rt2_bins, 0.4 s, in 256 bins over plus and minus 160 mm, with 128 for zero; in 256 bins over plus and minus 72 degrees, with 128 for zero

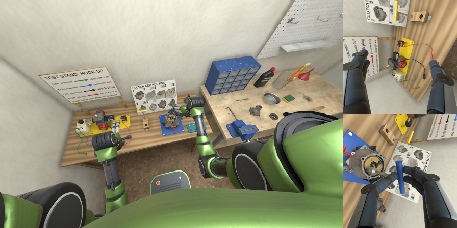R 567 -136 1105, 55 59 -59, 41 43 81, 9, tips 0 -12 145, 12 14 147, -12 14 146. L 447 247 1147, 76 5 -64, -64 -4 -76, 126, tips 0 75 145, 12 -74 147, -12 -74 147. Base. Head -12 58. Camera 99 -14 1834, 52 -11 -85, -21 -98 0

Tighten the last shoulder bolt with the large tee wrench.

0 134 133 127 127 128 60 255 128 138 121 128 120 123 128 119 123 128 128 128 128 128 128 0 128 128 128 128 128 128 128 128 128 128 128 128 128 128
